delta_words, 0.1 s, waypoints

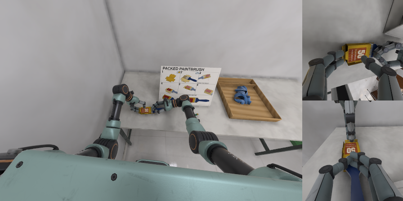R 20 668 401, -92 39 -1, -2 -1 100, 0, tips 0 -8 144, 12 2 146, -12 0 144. L -79 658 397, 42 91 3, 91 -42 6, 41, tips 0 29 146, 12 -29 146, -12 -29 146. Base. Camera 704, 0 81 58, 100 0 0

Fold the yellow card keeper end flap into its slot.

R right 1 down 8 near 2 tipnear 1 tipright 1t500501499i500499500m500502501 L right 6 up 1 away 2 tipaway 0 close 2t500500500i500502500m500503500 B501499500
